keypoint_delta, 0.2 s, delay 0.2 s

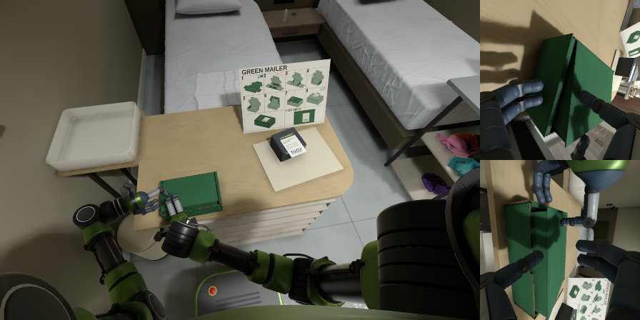R -220 738 270, -39 47 79, -21 -88 42, 45, tips 0 -32 130, 12 30 131, -12 31 131. L -294 793 317, 51 75 42, 69 -65 32, 48, tips 0 34 130, 12 -31 130, -12 -31 131. Base. Head -10 58. Camera 864, 0 85 53, 100 0 0

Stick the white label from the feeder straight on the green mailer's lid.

R591447497502504499500496503t500499500i500501500m500500500 L503522492493496510498491519t500498500i500500500m500500500 B500500500 E501500
